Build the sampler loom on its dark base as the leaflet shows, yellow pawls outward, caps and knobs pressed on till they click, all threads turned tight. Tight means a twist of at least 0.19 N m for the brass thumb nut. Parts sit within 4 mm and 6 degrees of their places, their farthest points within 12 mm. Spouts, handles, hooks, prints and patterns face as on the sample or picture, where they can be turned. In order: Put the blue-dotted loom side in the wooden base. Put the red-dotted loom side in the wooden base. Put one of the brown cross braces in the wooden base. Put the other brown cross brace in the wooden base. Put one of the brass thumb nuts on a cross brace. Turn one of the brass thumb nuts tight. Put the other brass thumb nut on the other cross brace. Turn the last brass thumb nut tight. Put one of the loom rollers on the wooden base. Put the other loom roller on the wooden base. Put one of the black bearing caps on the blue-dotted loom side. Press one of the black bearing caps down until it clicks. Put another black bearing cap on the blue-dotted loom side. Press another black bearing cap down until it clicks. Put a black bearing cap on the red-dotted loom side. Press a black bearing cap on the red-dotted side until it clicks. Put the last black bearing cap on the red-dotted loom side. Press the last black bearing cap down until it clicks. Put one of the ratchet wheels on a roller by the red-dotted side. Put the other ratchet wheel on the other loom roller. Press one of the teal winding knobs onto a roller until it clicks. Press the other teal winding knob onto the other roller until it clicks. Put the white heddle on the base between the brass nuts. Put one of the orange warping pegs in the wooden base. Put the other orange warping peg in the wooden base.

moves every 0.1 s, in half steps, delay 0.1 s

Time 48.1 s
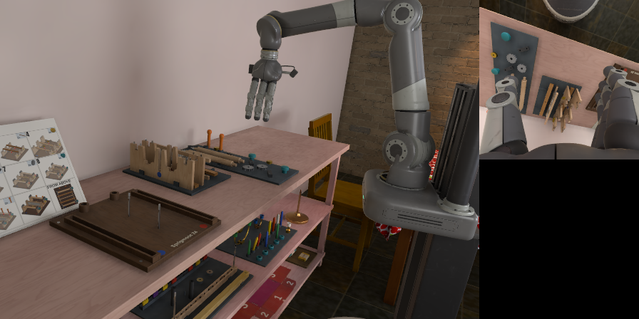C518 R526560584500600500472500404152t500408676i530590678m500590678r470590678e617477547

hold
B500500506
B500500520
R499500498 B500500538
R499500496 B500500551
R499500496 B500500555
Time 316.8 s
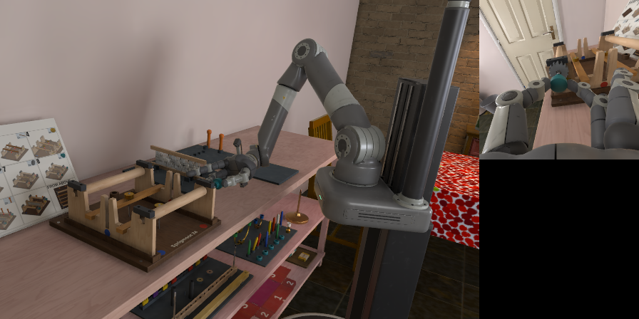C518 R494609527451509413417526549026t500473675i530606672m500523677r470596676e563512598

hold
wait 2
R493500488
R488500477500502498500
R486500477
R491500483
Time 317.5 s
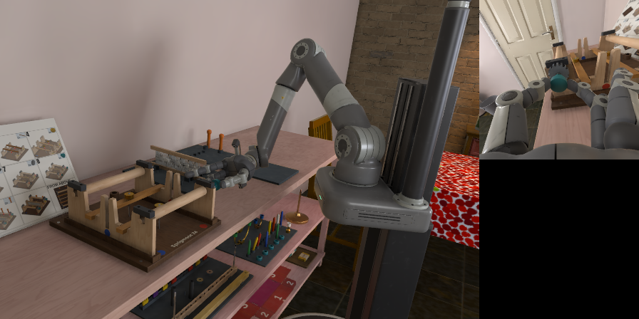C518 R492609524451509413417526550026t500473675i530606672m500523677r470596676e562512598

R495500490
hold
hold
hold
R495498492
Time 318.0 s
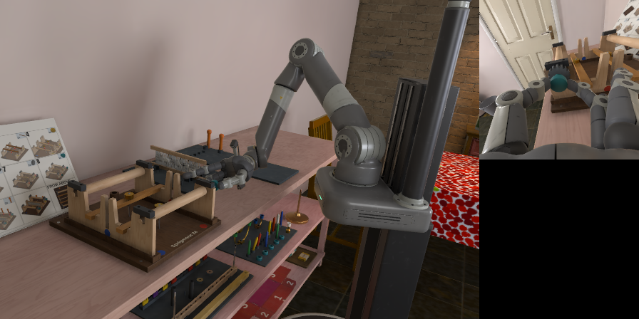C518 R491609522451509414417526550026t500473675i530606672m500523677r470596676e560512597

R491498485
R491500483
R491500485
R491500485
hold
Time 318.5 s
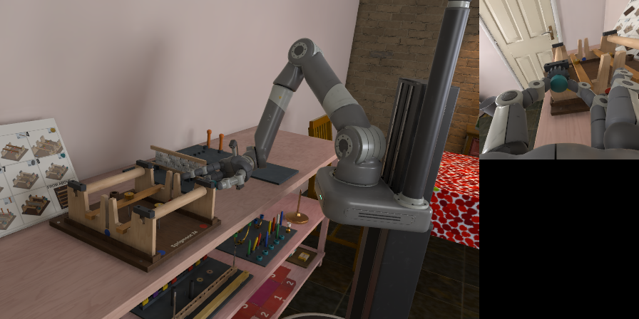C518 R490609521450509414418526550026t500474675i530606672m500523677r470596676e559512596

hold
R495500488t500514495m500477491
R498500494t500500501i500501500m500499500
R500500498t500499500m500501500
R500500498t500497500m500502500
R500500498t500496500i500500501m500502500
R502500502t500491500i500505497m500509500r500508496
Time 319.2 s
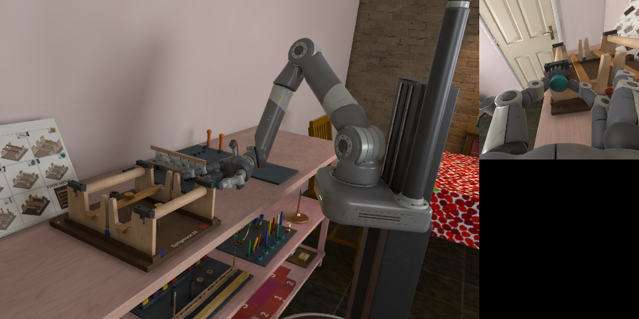C518 R490609521451509414417526550031t500472675i530606671m500526678r470596676e559512596

R509500515t500487500i500511492m500516500r500517490
R520500535502500500500t500490500i500508494m500512500r500517490
R538496556508498495500i500511491m500506500r500516489
R555492568515498489500t500498501i500509492r500513490
R563488574521496485500t500499501i500511491r500510492
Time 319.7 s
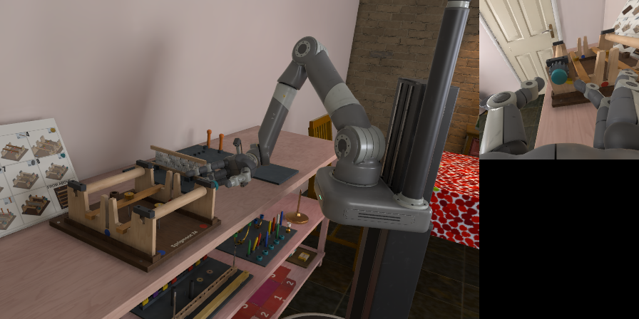C518 R495609528451512414418526550057t500459675i530613667m500540678r470614666e564508596

R564490578525496482500i500508493
R558492582529496480500i500507494r500503497
R556492584529494480500
R552492589531494480500r500501499
R546494591533496478500i500505496
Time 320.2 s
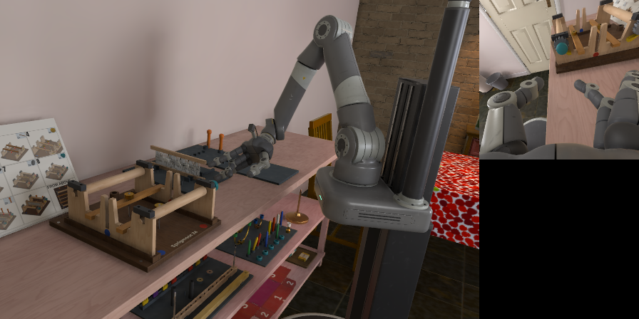C518 R512607550458540419421527555058t500458676i530621661m500540678r470624658e577491580

R540494591533496478500
R537496594531494478500i500502498
R531496596531496478500
R527496598533496478500
R525498599535496478500
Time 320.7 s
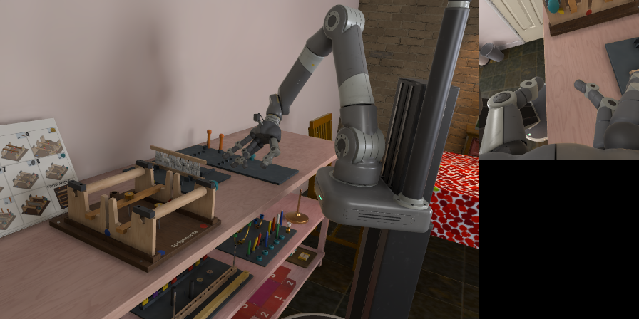C518 R524606577471570434425526560058t500458676i530624657m500540678r470625657e581484569

R519500599533496480500
R515500599533498480500
R511500599535498480500
R507500600535496480500e486506507
R505504602535496480500e483508513
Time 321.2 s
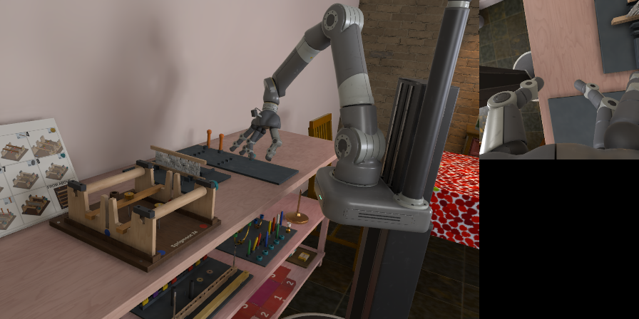C518 R530606604488590458428521566058t500458676i530624657m500540678r470625657e579483567

R501506602535498480500
R497506600535498480500
R495506599535498480500
R493508599535498482500
R489510601535498482500
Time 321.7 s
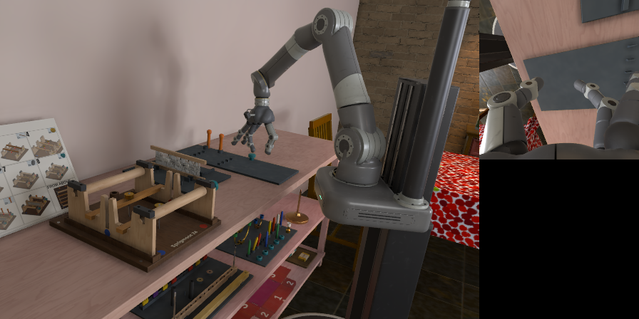C518 R531608633508599488430514570058t500458676i530624657m500540678r470625657e571487571

R485512599535498482500
R481516600535496482500
R481520596533496482500
R480526586529498486500
R481530570523498488500
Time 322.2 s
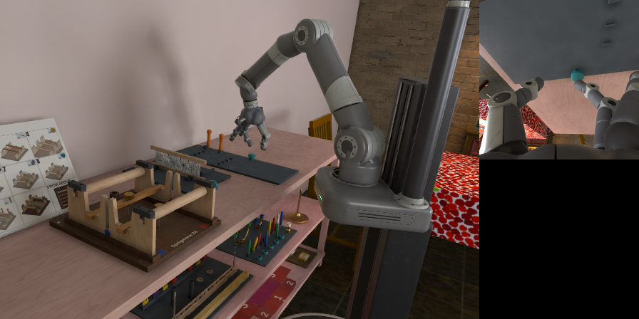C518 R528612661525595517431505572058t500458676i530624657m500540678r470625657e558496578

R487530543516498493500
R491526521510498497500
R496514506506498500500
R498506500
hold
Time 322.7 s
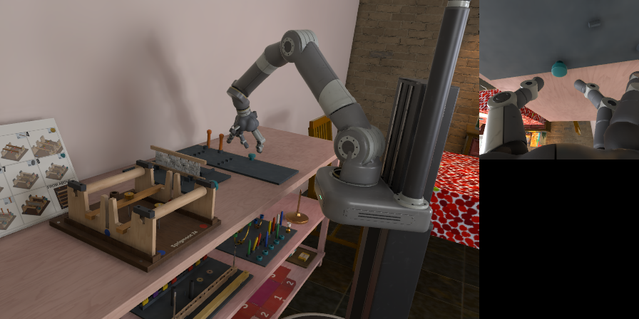C518 R525618672530591529430500572058t500458676i530624657m500540678r470625657e550504581

hold
hold
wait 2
R500510500t500509500m500492500
R500522500t500512500m500488500e499510510
R500532500500500498500t500512500m500488500e497514512
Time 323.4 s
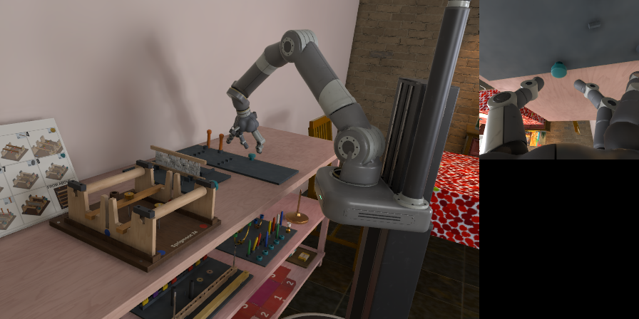C518 R525620672530591529430500572055t500460676i530624657m500538678r470625657e549504581

R500532500t500512500m500488500
R498526500t500503499m500497499
R498518500t500512496i500496504m500483494r500496504
R500510500t500522491i500493506m500468486r500493506
Rt500529488i500493506m500459480r500493506
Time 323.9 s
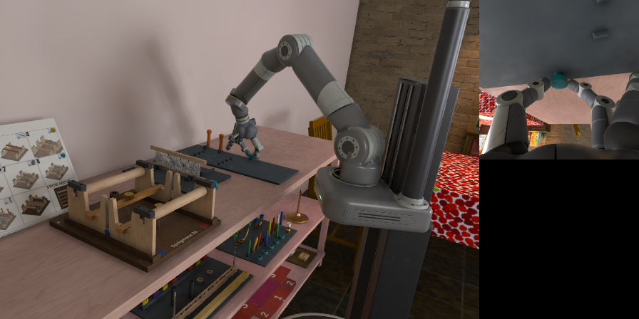C518 R525627672531590529430500572029t500473675i530624658m500525677r470624657e548507584

Ri500492506r500492506
Ri500492506r500492506
Ri500492506r500492506
R500504500t500527489i500492505r500492505
Ri500492505r500492505
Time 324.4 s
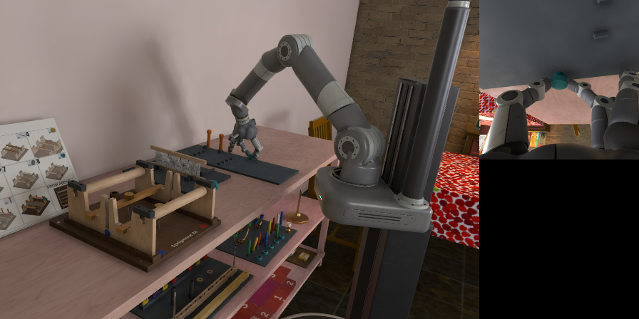C518 R525627672531590530430500572026t500474675i530612667m500524676r470612667e548507584

Rr500493504
Ri500494503r500493504
hold
R500502500i500495502r500495502
R500484498498500502500i500495502
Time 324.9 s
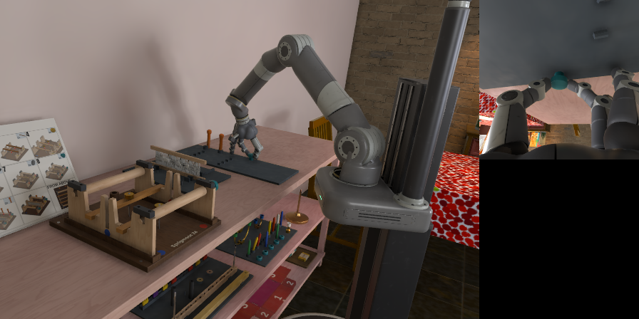C518 R525627672531590530430500572026t500474675i530601673m500524676r470601674e548507584

R495464492496500502500i500495502r500497501
R480444471488500505500i500496502r500496502
R462438450480500507500
R452442437477500512500
R447450430473502512500
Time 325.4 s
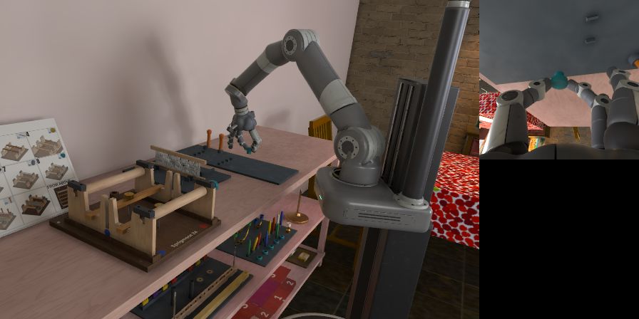C518 R520616666527594522430503571026t500475675i530595676m500524677r470595676e552502581

R445456426471502514500
R443462424469500514500
R443464424469500514500
R442466422469500514500
R442470422469502516500
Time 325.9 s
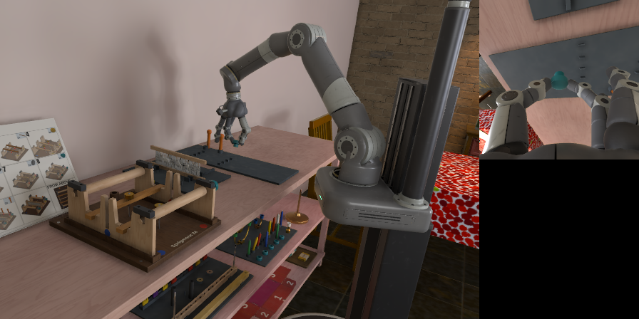C518 R505604645514599496429513569026t500475675i530594676m500524677r470594677e555498579

R440472420469502516500
R440474420469500516500
R440478420469500516500
R440480420469502516500
R440482420469502518500
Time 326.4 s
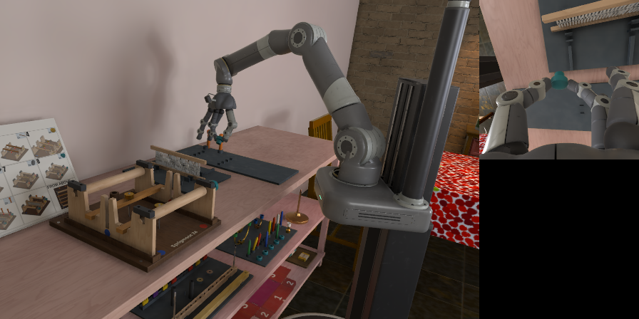C518 R488597622500595469427521565026t500475675i530594676m500524677r470594677e555499579

R440486418471500518500e503508514
R440488418471500518500
R440492418469502518500
R440496416469502518500
R440500416471502518500
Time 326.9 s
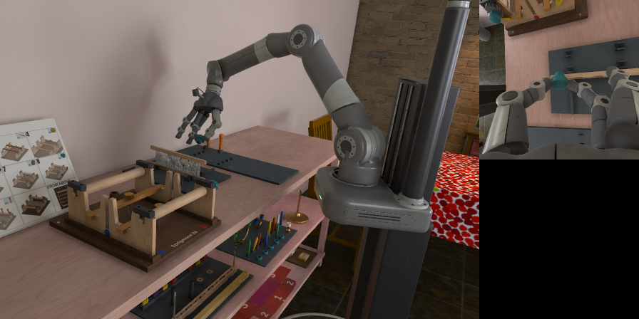C518 R471593599485582445423525558026t500475675i530594676m500524677r470594677e555501582

R440506418471502518500
R440512418471502518500
R442520418471504518500
R444532420473504518500
R447544424475504518500
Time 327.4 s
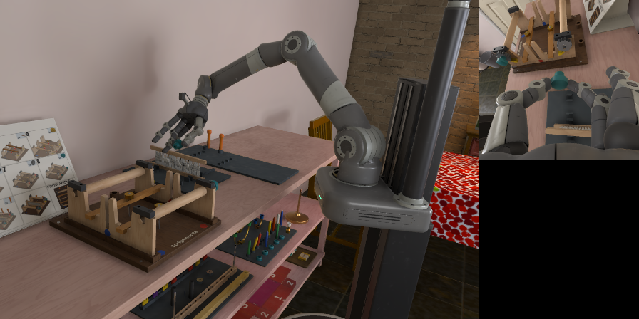C518 R454594575473561425419528552026t500475675i530594676m500524677r470594677e550507586

R456556437477504516500
R469560452483504513500
R480546467489502509500
R488528477494502504500
R495512488
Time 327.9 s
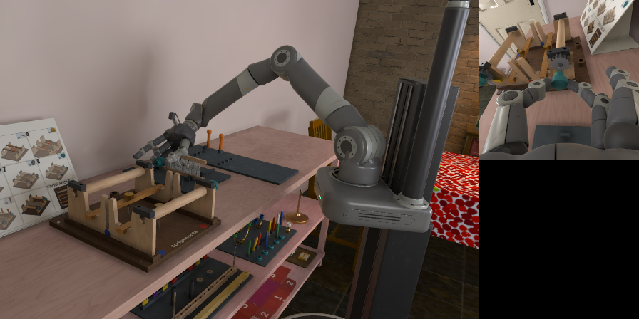C518 R443607560465542417417526549026t500475675i530594677m500524677r470594677e543520592

hold
hold
hold
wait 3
R495500486500502500500
R490500475
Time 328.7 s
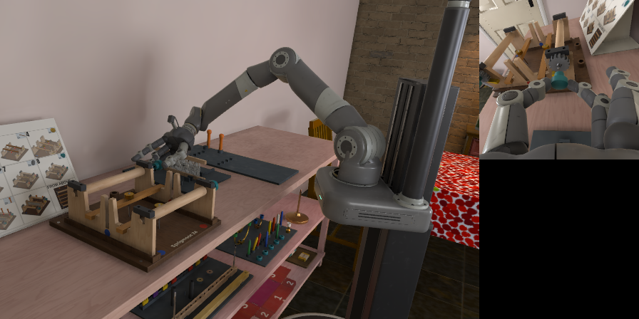C518 R442608558464541417417526549026t500475675i530594677m500524677r470594677e543521592

R488500475502502500500
R491502483
R495500490
hold
hold
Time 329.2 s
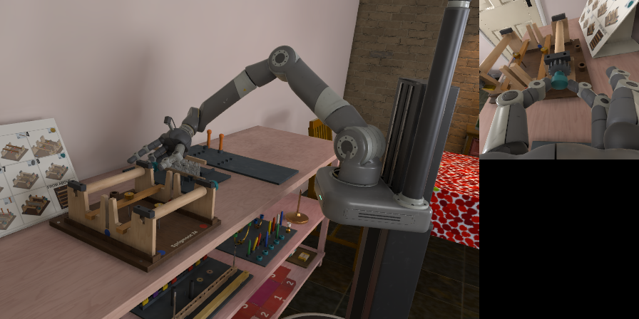C518 R440609553462542417418526551026t500475675i530594677m500524677r470594677e541519590

hold
R496500494
R491500487
R491500483
R491500485
R491500485
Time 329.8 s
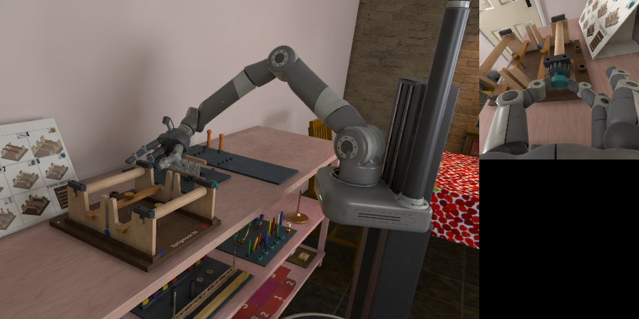C518 R439609552462542418418526551026t500475675i530594677m500524676r470594677e541519589

hold
R491500485
hold
Rt500520492m500469487
R495500488t500507498m500489497
R498500494t500499500m500501500
R498500498t500498500m500502500
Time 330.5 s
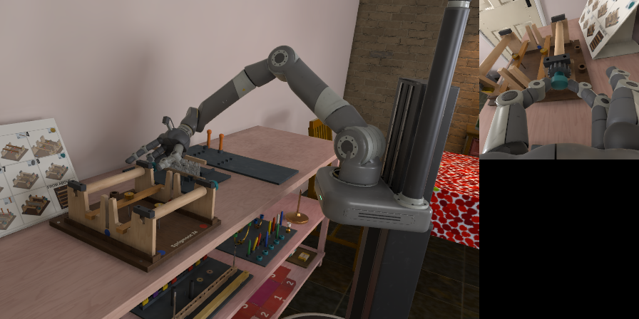C518 R439609552462542418418526551028t500474675i530594677m500525677r470594677e541519589

R500500500t500497500m500502500
Rt500496500m500503500
R500500502t500493501i500515492m500506501r500515492
R509500517i500517491m500506501r500520488
R520498535500502498500i500520487m500504501r500521487
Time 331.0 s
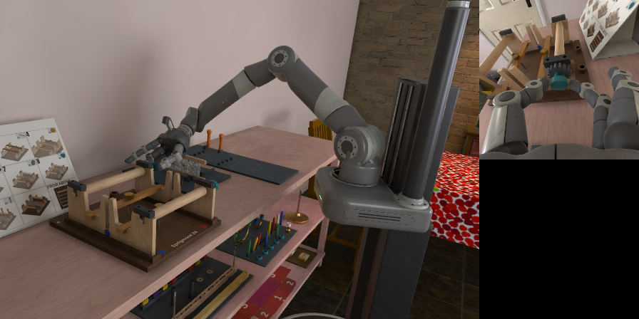C518 R439609552463542417418526550039t500468675i530602673m500530677r470602673e541520590

R525478542503506486500i500516489r500516489
R521456543508510473500i500513490r500511492
R515444537513514463500r500506494
R513446539517520457500i500503497r500503497
R511450543517524455500i500503497r500502498
